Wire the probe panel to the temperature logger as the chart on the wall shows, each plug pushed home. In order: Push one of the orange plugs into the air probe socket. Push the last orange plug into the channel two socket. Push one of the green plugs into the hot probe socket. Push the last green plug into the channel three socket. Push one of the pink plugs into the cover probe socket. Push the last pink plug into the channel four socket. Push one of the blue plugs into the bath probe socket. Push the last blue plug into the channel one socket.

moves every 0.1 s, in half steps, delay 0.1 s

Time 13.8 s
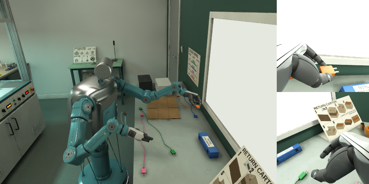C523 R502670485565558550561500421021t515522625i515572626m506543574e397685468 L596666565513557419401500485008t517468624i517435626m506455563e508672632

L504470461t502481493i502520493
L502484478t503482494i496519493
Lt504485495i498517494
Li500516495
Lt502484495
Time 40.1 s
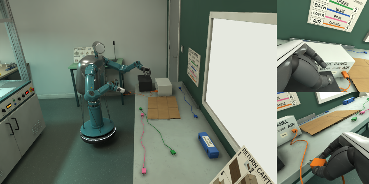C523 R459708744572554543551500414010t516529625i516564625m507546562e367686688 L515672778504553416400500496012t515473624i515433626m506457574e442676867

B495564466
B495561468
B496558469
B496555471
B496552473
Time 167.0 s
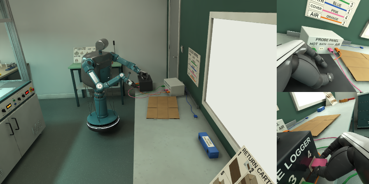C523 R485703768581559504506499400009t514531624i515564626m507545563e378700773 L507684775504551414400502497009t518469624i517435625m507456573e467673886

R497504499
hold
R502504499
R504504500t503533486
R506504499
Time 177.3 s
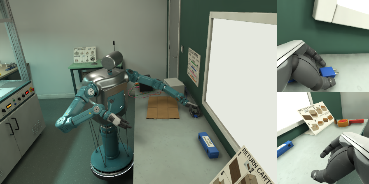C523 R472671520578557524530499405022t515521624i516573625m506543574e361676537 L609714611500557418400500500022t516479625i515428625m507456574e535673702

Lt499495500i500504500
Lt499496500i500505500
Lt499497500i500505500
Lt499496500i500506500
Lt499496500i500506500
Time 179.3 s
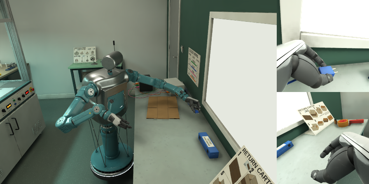C523 R472671520578558524530499405022t515521624i516573625m506543574e361676537 L603689590502558418400500498009t516470624i515435626m507456563e538668692

L485440433500498500500
L482444432500498500500
L476448434500496500500
L465454435500496500500e497480447
L454458439500494500500e495482453
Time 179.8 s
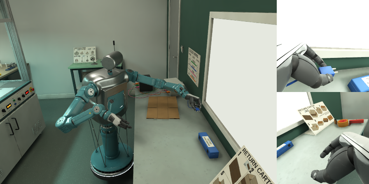C523 R472671520578558524530499405022t515521624i516573625m506543574e361676537 L597676574503558418400500496009t516470624i515436626m507455563e539663676

L442466442499494498500e493492456
L434474444499494498500e488498456
L431478446500494500500e486498453
L431478446500492500500e484496449
L431480446500492500500e481494447
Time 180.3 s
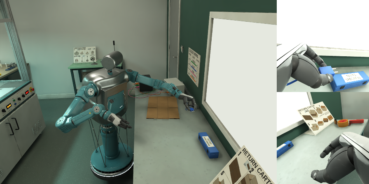C523 R472671520578558524530500405022t515521624i516573625m506543574e361676537 L580669559509557419401500489009t516470624i515436626m507455563e536661664

L431478446500494500500e478490446
L432478448500494500500e474488443
L435480451500494500500e473488444
L446484458500494500500e475488452
L459488470
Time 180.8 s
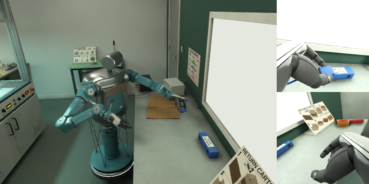C523 R472671519578558524530500405022t515521624i516573625m506543574e361676537 L563663546514557419401500483009t516470624i515436626m507455563e529658650

L478494484
hold
L500500500
hold
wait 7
R519500501t500502500i499499500 L496504509501496502500
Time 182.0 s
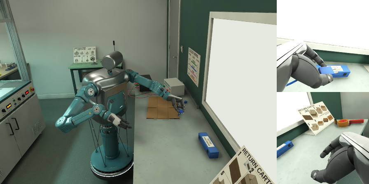C523 R472671520578558524530499405022t515521624i516573625m506543574e361676537 L560663544514557419401500483009t516470624i515436626m507455563e528658648

R543500504500498500500t500505500i499496500 L492506520500494500500
R567500507501496497500 L488510529500492500500
R583500510501494497500t500504500i500495500 L485512535500490500500
R594500511500492500500 L480514543500488500500
R600500513500492500500t501512497i502487497m500500498 L476516549500486500500t502480494i503521493
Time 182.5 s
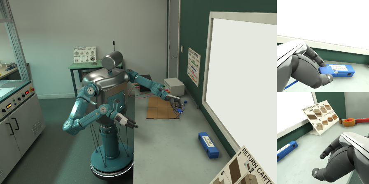C523 R488671521578557528534500406015t515526624i515569625m506543574e381682534 L557665551520557420403500476009t516470624i515436626m507455563e529662652

R602500513501494497500t500502499i500497499m500501500 L476518553501484502500t502477492i504524491e509518525
R602500513501494497500t501509498i501490498m500500498 L476518556501484502500t503473490i505527489e509516525
R601500512501494497500t500495501i499505501m500500501 L474520557502484499500t504470488i506530487e505518522
R603500511501494497500t500502500i500498500m500499500 L474518557502484499500t504467486i506533485e503520519
R603502511501494497500t499494502i499506502m500500502 L475518554500484500500t504466485i507534484e502520517
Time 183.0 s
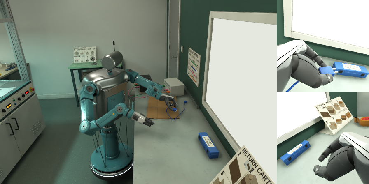C523 R515671525576556533540500408006t516532623i516562624m506543573e409683536 L551669566531557424407500462009t516469624i515436626m507455563e531668659

R601502512501494497500 L479518550500484500500e501518515
R601502512501494497500 L480516543501488502500e499514512
R600502510501494497500 L482512534501490502500
R596502510501496497500 L487510527500492500500
R586502508501496497500 L491508521502494499500t502473489i505528488m500500499
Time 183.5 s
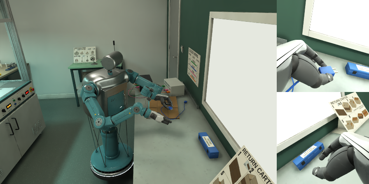C523 R545671529574554540547500412013t515527625i515566626m506543574e432676543 L546673578540557428413500451009t516469624i515436626m507455563e531672662

R569502506 L495504512t502480493i504521492m500499499
R548500504501498497500 L497500504500498500500t501484495i503517494
R525502500 L500500500
hold
hold
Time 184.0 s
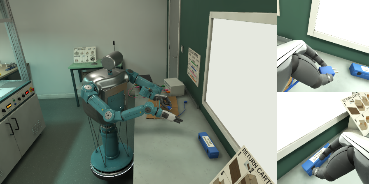C523 R557672531574553542549500413013t515527625i515566626m506543574e441670548 L545674580541557429414500450010t516470624i516436626m507454562e531672662

hold
hold
hold
B500500503
B500499509
B500499517
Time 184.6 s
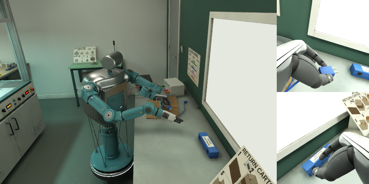C523 R558672532574553542550500413013t515527625i515566626m506543574e442670548 L546674581542557430414500449010t516470624i516436626m507454562e531672663

B500498526
B500497534
B500496541
B501496547
B501495554
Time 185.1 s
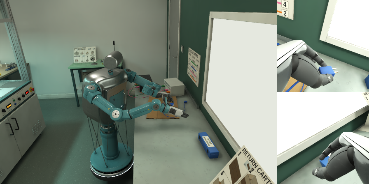C523 R573672552567553552561500421013t515527625i515566626m506543574e456670553 L555674599552557436422500437010t516470624i516436626m507454562e528672679

B501494560
B500494565
B500494570
B501494574
B501493577
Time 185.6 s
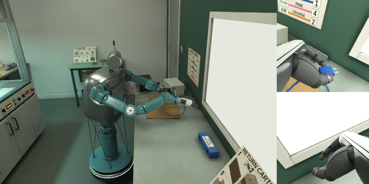C523 R594672595551553567579500439013t515527625i515566626m506543574e481670565 L564674636566557451441500419010t516470624i516436626m507454562e518672706

B501493579
Lt503483495i502517495m500501501 B501493580
B501493580
B501493580
B501493579
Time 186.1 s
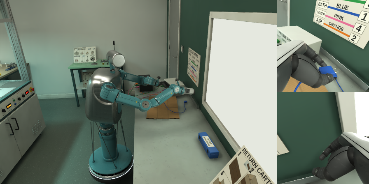C523 R603672651528553580594500467013t515527625i515566626m506543574e505670588 L562674680578557474468500405009t517470624i516436626m507455563e497672733

B501493577
B501493575
B501494571
B501494566
B501494561
